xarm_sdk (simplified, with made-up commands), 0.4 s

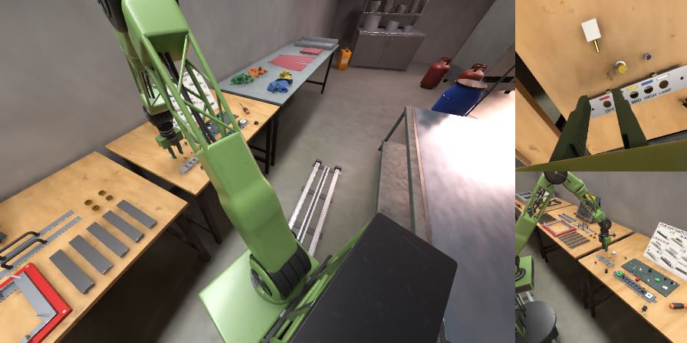R 779 -5 67, -1 0 -100, 18 -98 0, 32. Base. Camera -1 141 676, 50 -46 -74, -68 -74 0
arm.set_servo_cartesian([778.6, -5.3, 66.5, -179.9, 0.3, 10.6])
arm.set_gripper_position(264)
base.move(0.0, 0.0, 0.0)

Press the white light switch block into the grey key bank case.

arm.set_servo_cartesian([857.5, 2.0, 33.8, -179.9, 0.2, 14.1])
